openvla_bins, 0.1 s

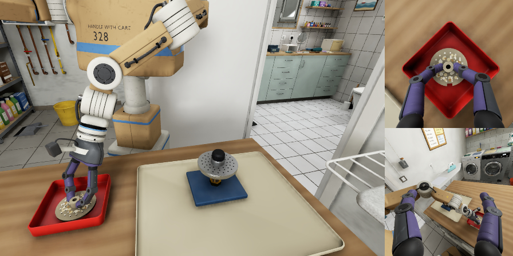R -330 -357 408, 79 47 -39, -61 60 -51, 126, tips 0 -74 146, 0 74 147. L -277 168 456, -27 96 4, -87 -26 42, 16, tips 0 15 146, 0 -17 146. Base. Camera 398, 3 -88 -47

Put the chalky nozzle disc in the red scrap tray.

128 128 128 128 128 128 255 128 128 128 128 128 128 128 128 128 128 128 128 2 128 134 130 128 119 132 128 128 128
